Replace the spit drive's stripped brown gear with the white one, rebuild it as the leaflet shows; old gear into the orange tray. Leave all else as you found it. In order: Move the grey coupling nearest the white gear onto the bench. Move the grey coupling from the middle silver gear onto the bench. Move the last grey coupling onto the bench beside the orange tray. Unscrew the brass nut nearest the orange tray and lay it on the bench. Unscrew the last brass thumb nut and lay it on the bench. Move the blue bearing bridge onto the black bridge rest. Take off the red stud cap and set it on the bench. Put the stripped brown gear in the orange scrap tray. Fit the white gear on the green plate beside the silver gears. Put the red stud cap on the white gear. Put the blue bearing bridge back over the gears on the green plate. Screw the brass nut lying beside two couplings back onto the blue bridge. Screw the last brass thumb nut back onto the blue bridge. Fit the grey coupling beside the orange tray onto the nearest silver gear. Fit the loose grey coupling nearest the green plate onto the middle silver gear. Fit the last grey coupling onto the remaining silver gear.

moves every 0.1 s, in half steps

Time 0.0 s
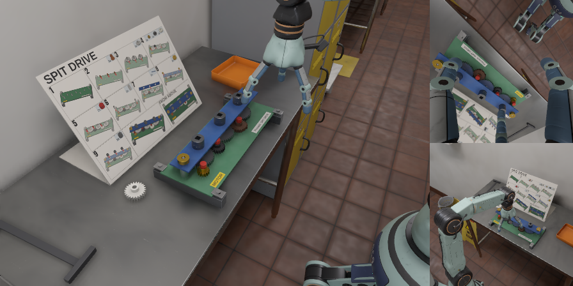C542 R539610412499600500475500403142t500418647i571541647m429541647e605532357

Rt500501500i499500500m501500500
R498502492500508500500t500512500i490494500m510494500
R495504481500518500500
R493508461500538500500t500510499i491495499m509495499
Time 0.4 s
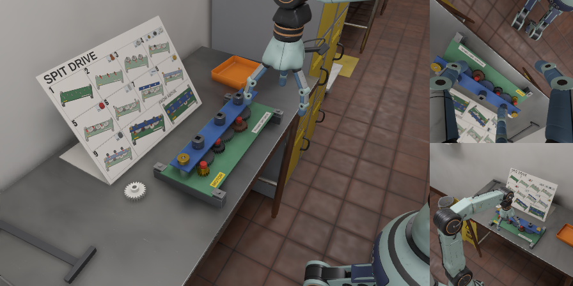C542 R539610409499600500465500406126t500429647i561535647m439535647e605532356

R489512437500562500500t500507499i491495499m509495499
R485516415500582500500t500506500i490495500m510495500
R482518406500594500500t500506500i490494500m510494500
R481518402500600500500t500506500i489494500m511494500
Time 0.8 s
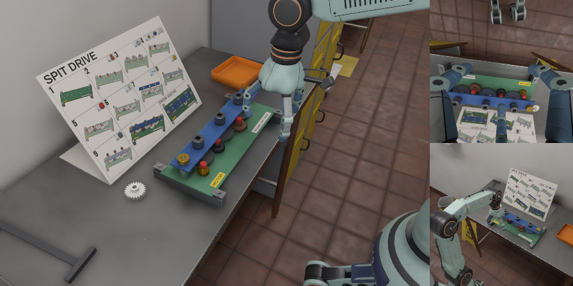C542 R536614391500600501416500445104t500437647i550529647m450529647e610530353

R483518401498598500500t500507500i490494500m510494500
R482518404498594500500t500508500i490494500m510494500
R484516411498588500500t500508500i490494500m510494500
R488514431498568500500t500509500i490494500m510494500
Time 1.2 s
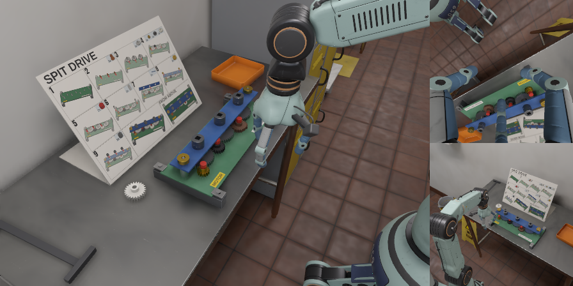C542 R532618371500600501401500510079t500447646i538522647m462522647e613530353

R492510457498546500500t500509500i490494500m510494500
R495504479498524500500t500511500i491494500m509494500
R498500492498508500500t500512500i496497500m504497500
R500500498t500512500i496498500m504498500
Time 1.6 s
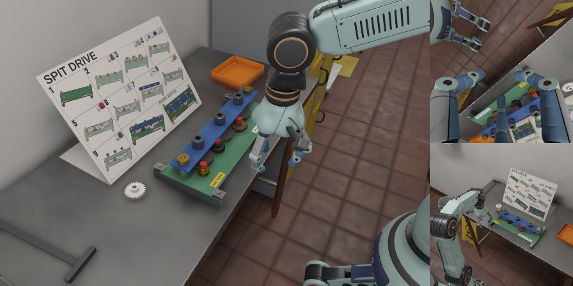C542 R531618366500600500403500526056t500460647i529517647m471517647e613530353

Rt500502500
Rt500513496i480489492m520489492
Rt500505500i499500500m501500500
Rt500516496i483490493m517490493 B504501497
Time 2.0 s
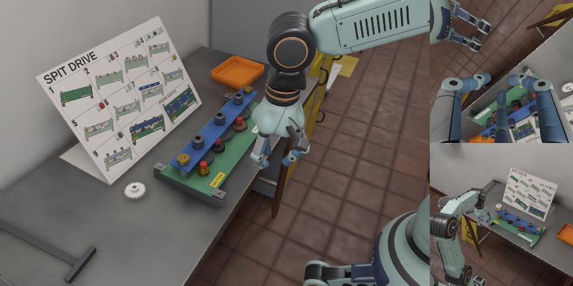C542 R531619367500600500403500526035t500470645i520512644m480512644e613530353

Rt500498502i509505503m491505503 B515502488
B529503476
B543505466
B552506459
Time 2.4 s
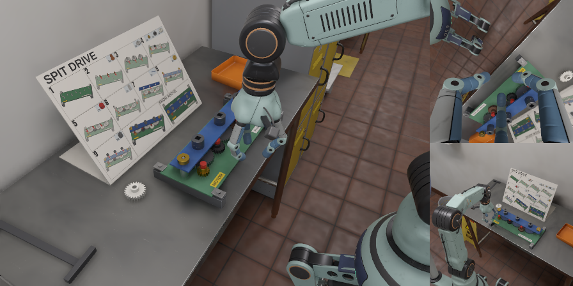C542 R519618375500600500406500533045t500469647i526515646m474515646e602530355

B558506454
B558506453
B554506456
B547505461
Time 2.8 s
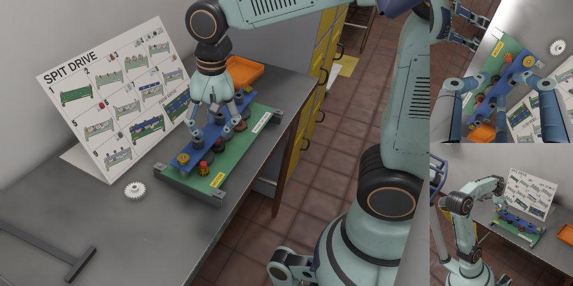C542 R498619393500600500411500546047t500468647i527516646m473516646e578530361

B536504470
B523503482
B509501493
R505498497
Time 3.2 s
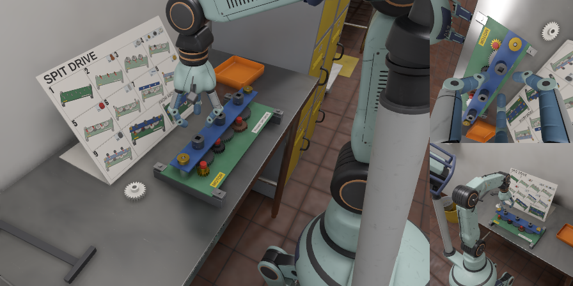C542 R492619400500600500413500550047t500468647i527516646m473516646e567530366

hold
hold
hold
hold
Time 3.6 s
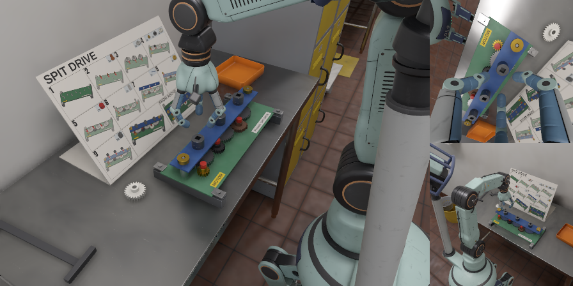C542 R492619399500600500413500550047t500468647i527516646m473516646e568530365

hold
R500508498
R498520499
R495530497
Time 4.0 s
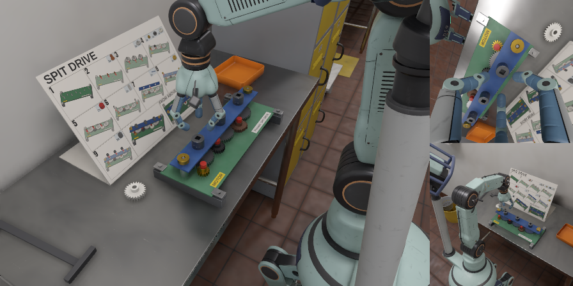C542 R492621399500600500413500550047t500468647i527516646m473516646e567530366

R495534495
R495536495
R497536497
R498536499
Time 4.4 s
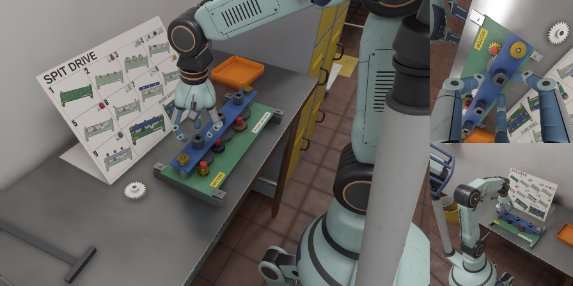C542 R491629398500600500413500550047t500468647i527516646m473516646e564531367

R500536498t500505500i496498500m504498500
R500532500
R500524500t500505500
Rt500505500i496498500m503498500
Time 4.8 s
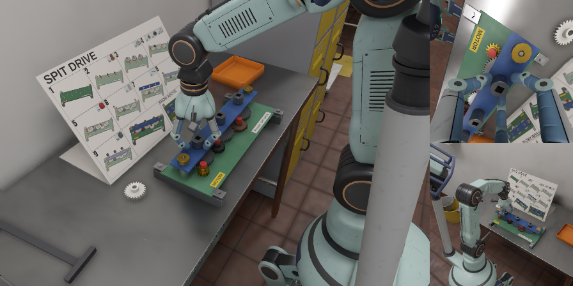C542 R491636398500600500413500550038t500474647i523514646m477514646e561531368

Rt500505500i497498500m503498500
R500500500t500505500i497498500m503498500
Rt500500499i497498500m503498500
Ri497498500m503498500
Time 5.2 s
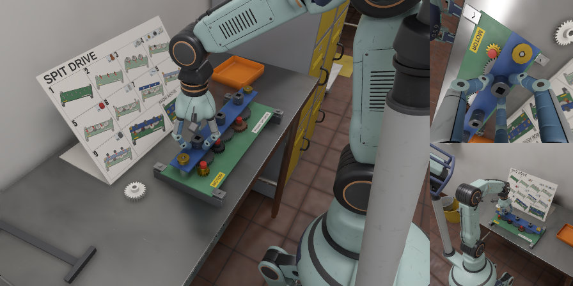C542 R491636398500600500413500550031t500476647i520511646m480512646e561531368

Ri496498500m504498500
Ri496498500m500501500
Rt500499500i496498500m499501500
Rt500503499i496498498m505497498
Rt500509497i489494494m513492494
R502498500
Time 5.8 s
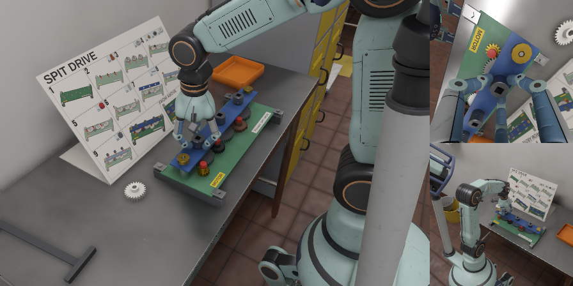C542 R491636398500600500413500550028t500475646i516510646m481511646e561532369

R502490500t500510497i488493494m514492494
R500478500t500512495i486492492m516491492
R498468500t500514494i484491491m518490491
R500462500t500516493i481490489m519488489
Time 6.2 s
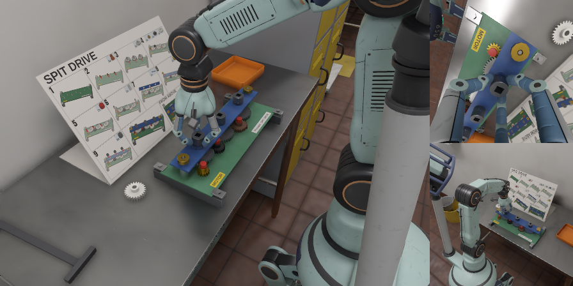C542 R491632398500600500413500550026t500476646i516509646m483511646e562531368

R500456500t500517492i479489487m521487487
R498456500t500518491i478488486m522486486
R494458493
R488470482i479488487
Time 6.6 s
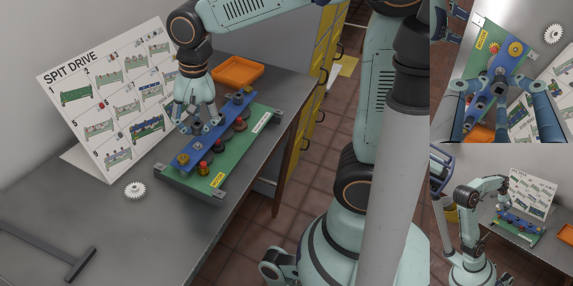C542 R491623398500600500413500550025t500477646i515509645m483511646e565530366

R473494463
R460514444
R451530429
R446536424
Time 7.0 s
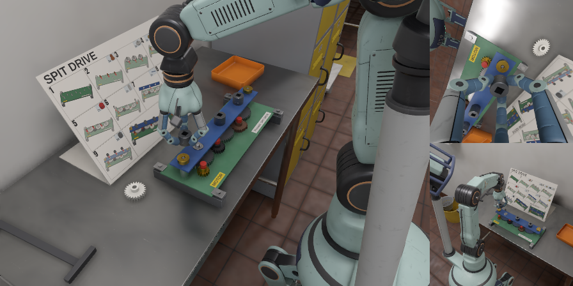C542 R483625386500600500413500550025t500477646i515509645m483511646e561531368

R443540423
R446540424
R445542422
R445542422
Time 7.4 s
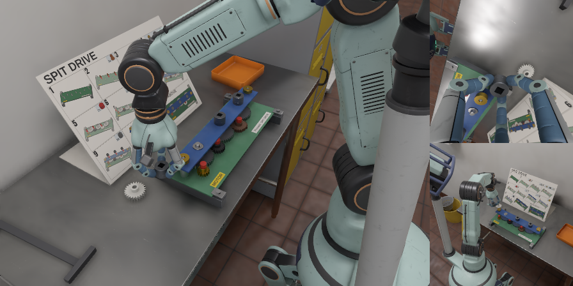C542 R470634369501600500413500550025t500477646i515509645m483511646e548535368

R446542424
R448546428
R455556437
R466560452500500502500
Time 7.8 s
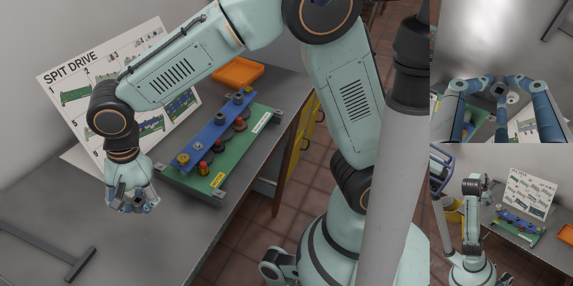C542 R460644354501600500413501550025t500477646i515509645m483511646e535541364

R480550474
R492540492
R500530498t500517492i479489487m522485485
R502522500t500513494i484491491m517488490
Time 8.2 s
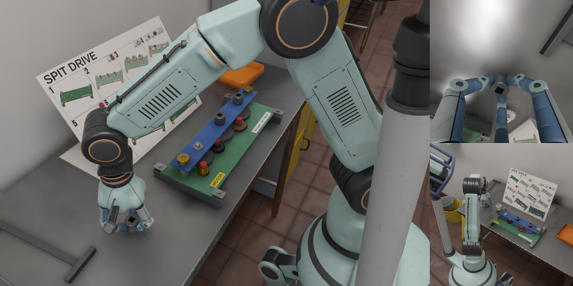C542 R457654350500600501413500550025t500477646i515509645m483511646e528544362

R500512500t500505498i494497497m506496497
Rt500499500i501500500m499501500
Rt500497500i503502500m497502500
Rt500495500i504502500m496502500
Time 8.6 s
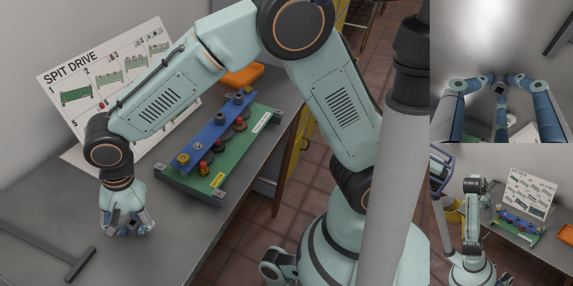C542 R457656350500600500413500550030t500474646i517510646m481512646e528545362

Rt500492500i510506500m491505500
Rt500495500m493504500
Rt500498501i507504501m495502500
hold
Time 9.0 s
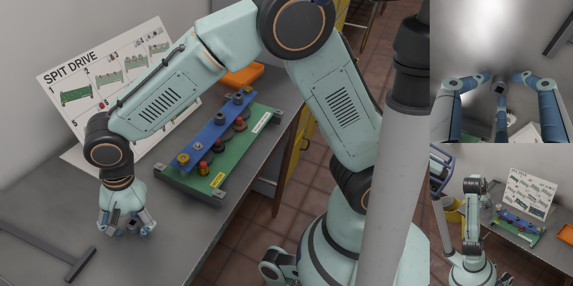C542 R457655350500600500413500550047t500468646i526515646m473516646e528545362

hold
R500486500
R502470501
R509446512
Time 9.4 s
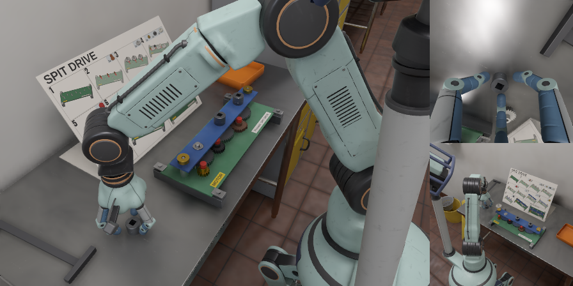C542 R457652350500600500413500550047t500468647i527516647m473516646e529544363

R519430528
R535432552
R547442571
R556454582
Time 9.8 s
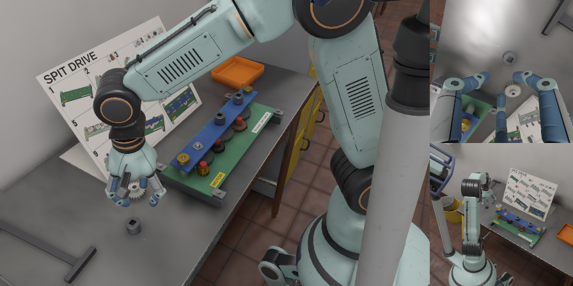C542 R464638361499600500413499550047t500468647i527516647m473516646e542537366

R559466587500500498500
R562476590
R562482590
R562484592
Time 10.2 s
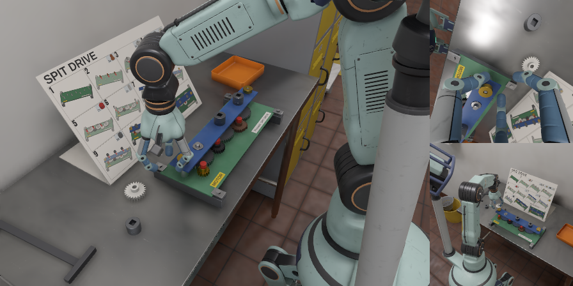C542 R477632380499600499413500550047t500468647i527516647m473516646e555533369

R562484592
R560484591
R560486591
R562486590
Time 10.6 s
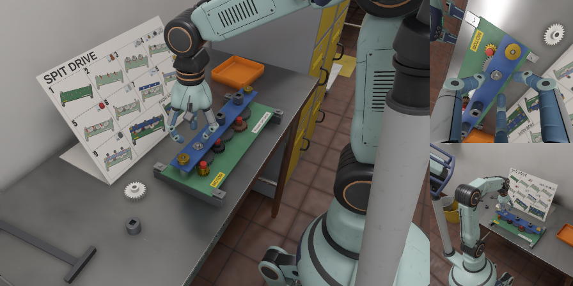C542 R490629400499600499413500550047t500468647i527516647m473516646e563531368

R562486590
R557488585502502500500
R550494575
R535504553
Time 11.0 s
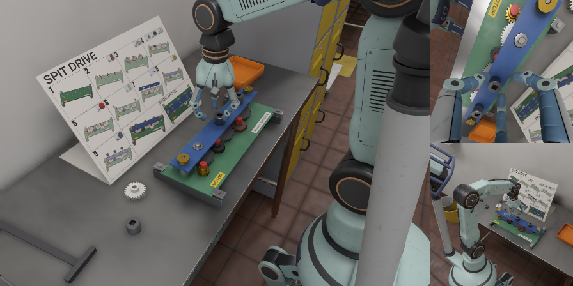C542 R503626418499600500414499550047t500468647i527516647m473516646e565531366

R519512530501500498500
R507512513
hold
R500500500
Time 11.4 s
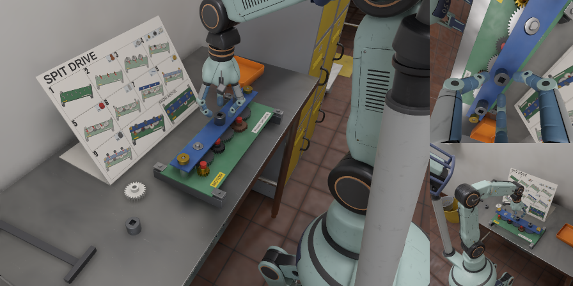C542 R505628422500600500414500550047t500468647i527516647m473516646e563531368

hold
hold
hold
R500508500
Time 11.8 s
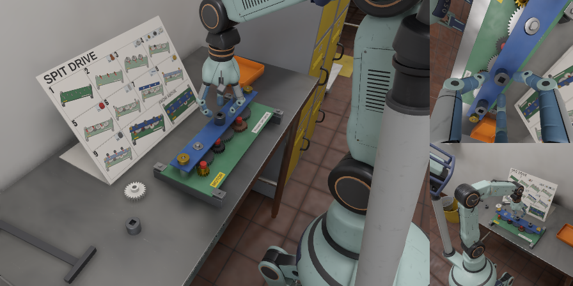C542 R505628422500600500414500550047t500468647i527516647m473516646e563531367

R498516500
R498524500
R500528500t500506500i496497500m504498500
R500526500
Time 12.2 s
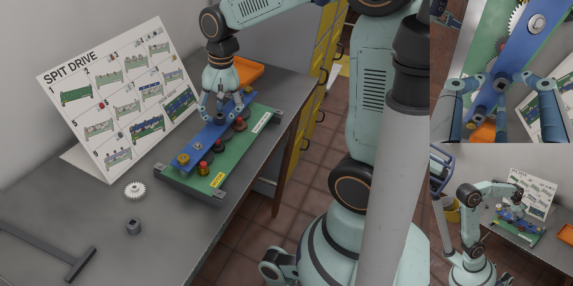C542 R505633422500600500414500550043t500471647i526515647m474515646e562531369

R500520500t500506500i495498500m504498500
Rt500506500i495498500m504498500
Rt500506500i495498500m504498500
Rt500506500i495497500m504498500
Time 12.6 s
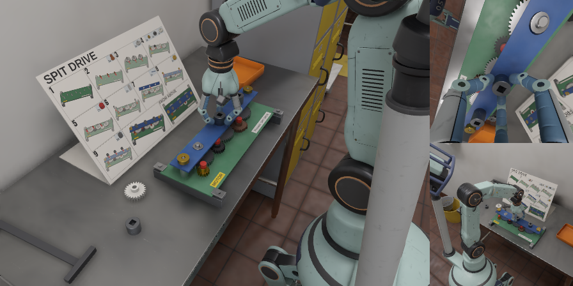C542 R505635422500600500414500550031t500478647i520512647m479512646e561532370

R500500500t500500499i495497500m504498500
Rt500499499i500499500m504497500
Rt500507497i494496497m505497498
Rt500516494i485492492m513492493
Rt500518493i482490490m516491491
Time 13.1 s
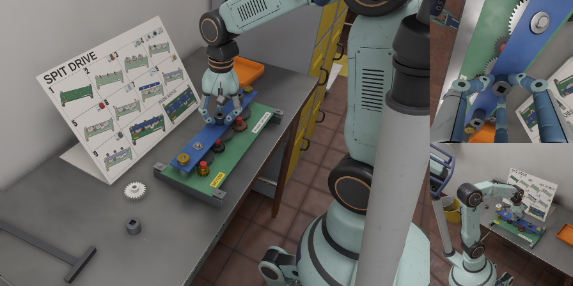C542 R505635422500600500414500550027t500479646i519511647m481511646e561532370

hold
Rt500515494i483489491
Rm515490491
R500488500
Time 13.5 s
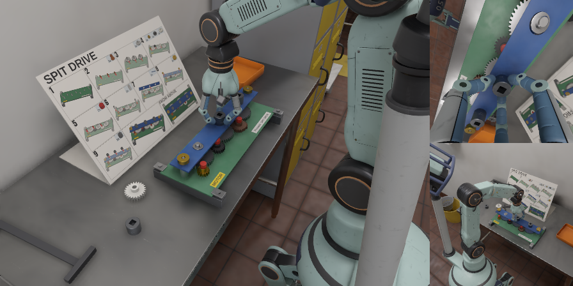C542 R505635422500600500414500550026t500480647i518511646m481511646e561532370

R500478500
R500466500t500516493i482489490m517489490
R500462500t500517492i480488489m519487489
R499456502t500519491i478486487m521486487
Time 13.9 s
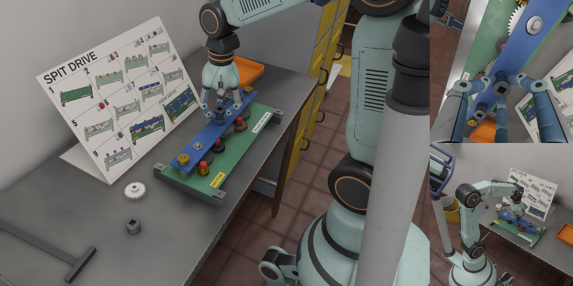C542 R505629422500600500414500550026t500480647i518511646m481511646e563531368

R498456500t500520490i477486486m522486486
R498452492i477486485
R497460476
R487482452
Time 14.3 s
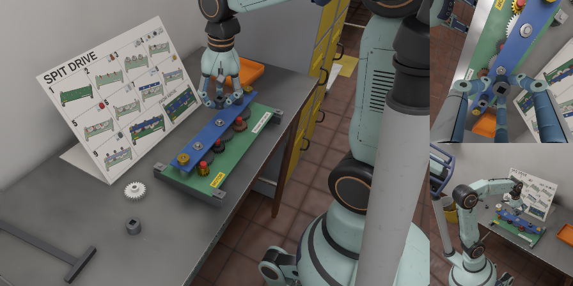C542 R505620420500600501414499550025t500480647i518510646m482511646e566530365

R480502424
R477518409
R478528405
R477532403
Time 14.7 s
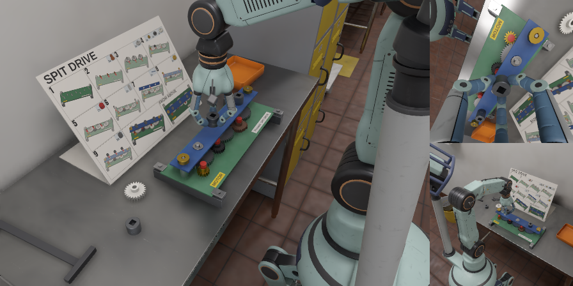C542 R500623402500600501414500550025t500480647i518510646m481511646e571530363

R477532403
R475534401
R476536403
R477536403
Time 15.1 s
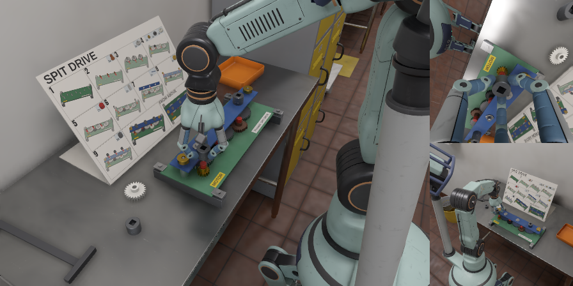C542 R495631380500600501414500551025t500480647i518510646m481511646e571530366

R477538403
R476544407
R478552415
R483560428i478486486m522485486
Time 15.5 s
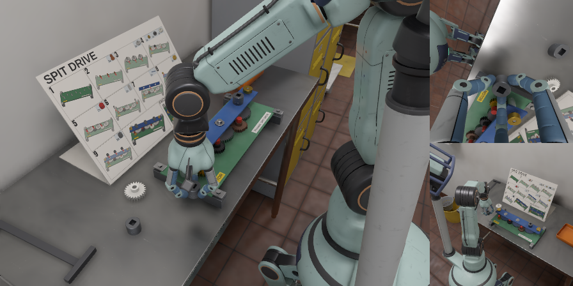C542 R490640360500600501414500551025t500480647i518510646m482511646e563531367

R489566445
R495558468
R497546488
R500532498
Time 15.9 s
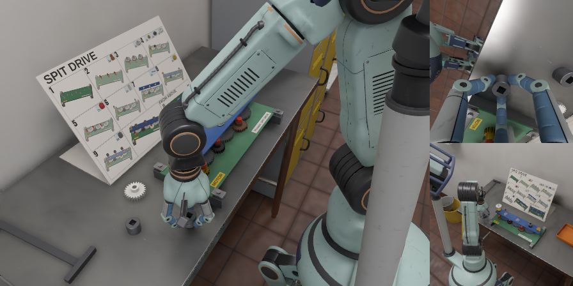C542 R488652352500600500414500551025t500480647i518510646m481511646e553533366

R500524500t500515493i483489491m517488491
Rt500505498i494496497m506496497
R500504500t500499500i501500500m499501500
Rt500497500i503501500m497502500
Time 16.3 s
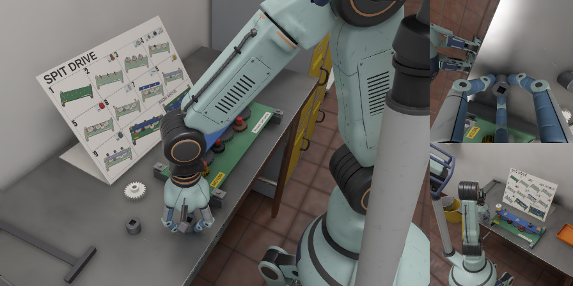C542 R488656352500600500414500551028t500479647i519511646m480512646e550534366

Rt500495500i504502500m496502500
Rt500489500i509505500m491505500
Rt500491500i507504500m493503500
Rm496502500
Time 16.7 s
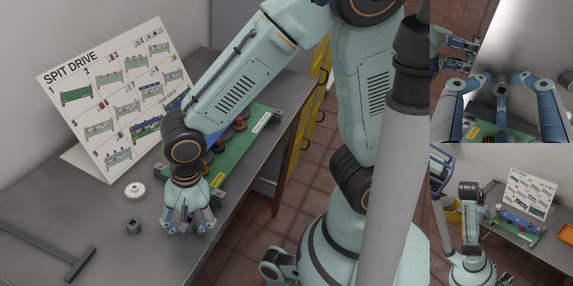C542 R488656352500600500414500551045t500469647i526515647m473516646e550534366

Rt500499499
hold
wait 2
R500488500
R500474502
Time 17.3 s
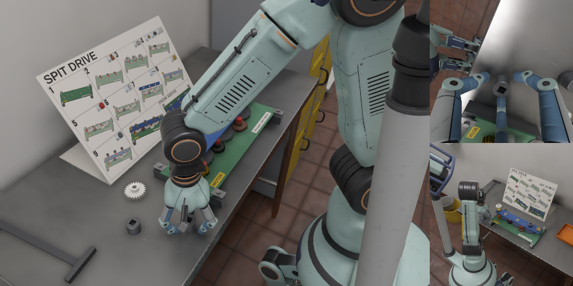C542 R488655352500600500414500551048t500468646i527516646m472516646e551534366

R505452511
R508434525
R515432546
R522440569
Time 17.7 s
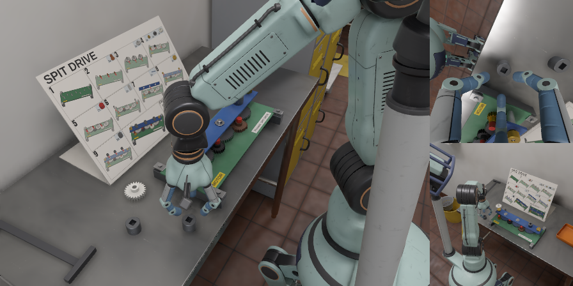C542 R490642358499600499414500550048t500468646i527516646m472516646e562531367

R528450584
R529462590
R530472594
R531478598
